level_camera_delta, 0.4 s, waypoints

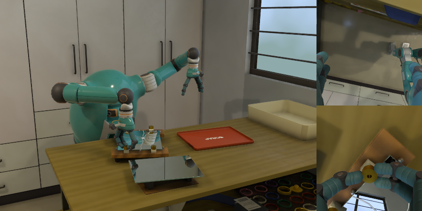R -140 575 1442, 0 100 0, -70 0 71, 15, tips 0 -18 129, 12 15 131, -12 14 130. L 210 469 2117, 0 100 1, -79 0 -61, 126, tips 0 75 145, 12 -74 147, -12 -74 147. Base. Camera 640, 0 26 97, 100 0 0

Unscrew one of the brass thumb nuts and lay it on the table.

R499501499499396501485t500508496i500492496m500492497 L499500500499500500500 B500500500
